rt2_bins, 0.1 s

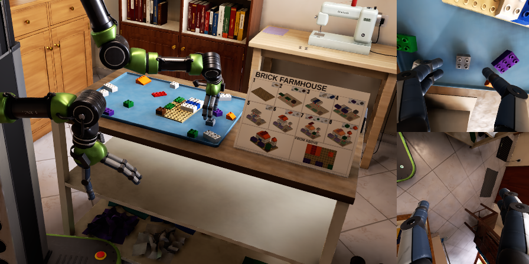R 308 -227 122, 52 -2 -86, 86 -3 52, 126, tips 0 -75 146, 12 74 147, -12 74 147. L 560 393 62, 0 0 -100, 29 96 0, 73, tips 0 46 145, 12 -44 146, -12 -44 146. Base. Camera 540 -1130 817, -2 87 -49, 100 6 7

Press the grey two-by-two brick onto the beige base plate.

0 128 128 128 128 128 128 0 128 128 128 128 128 128 128 128 128 128 128 128 128 128 128 107 128 128 128 128 128 128 128 128 128 128 128 128
